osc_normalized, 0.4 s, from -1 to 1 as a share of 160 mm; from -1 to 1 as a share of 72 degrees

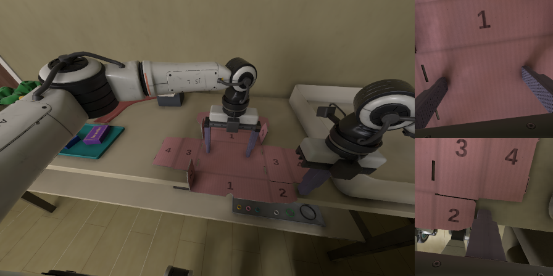R 378 -221 22, 0 0 -100, 1 -100 0, 0. L 494 -9 15, 0 0 -100, 1 -100 0, 127. Base. Head 9 43. Camera 150 13 390, 72 11 -68, 15 -99 0

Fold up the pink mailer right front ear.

[0.003, 0.044, -0.051, 0.000, 0.000, 0.000, 1.00, 0.000, 0.000, 0.000, 0.000, 0.000, 0.000, -1.00, 0.000, 0.000, 0.000, 0.000, 0.000]
